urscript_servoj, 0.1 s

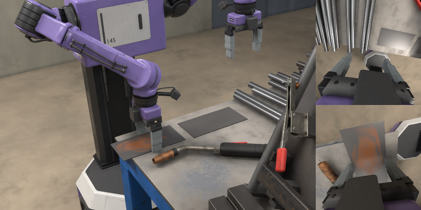R joints 113 23 49 87 97 75 -62, 537 -125 14, -4 0 -100, -100 0 4, 94. L joints 151 38 32 102 -22 -88 60, 493 251 194, 0 0 -100, 0 -100 0, 94. Torso joints 583. Camera 1442 -517 633, -80 38 -46, 46 89 -7
servoj([1.9729, 0.4026, 0.8581, 1.5254, 1.6858, 1.3069, -1.0751]) # right
rq_move(0) # right
servoj([2.6339, 0.6661, 0.5521, 1.7800, -0.3829, -1.5443, 1.0387]) # left
rq_move(0) # left
set_torso([0.583])

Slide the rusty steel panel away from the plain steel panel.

servoj([2.0231, 0.4614, 0.8437, 1.6979, 1.6641, 1.2770, -0.9743]) # right
